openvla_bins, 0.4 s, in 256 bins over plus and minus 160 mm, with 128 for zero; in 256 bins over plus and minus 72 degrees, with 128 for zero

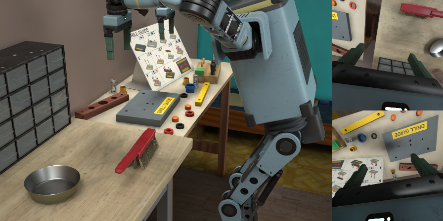R 3 -346 1943, 5 92 38, -35 37 -86, 110. L -152 -193 1397, 0 92 40, -35 38 -86, 110. Base. Camera 786, 0 -92 -40

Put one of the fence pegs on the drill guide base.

157 131 197 126 129 125 175 128 128 128 128 128 128 255 128 128 128
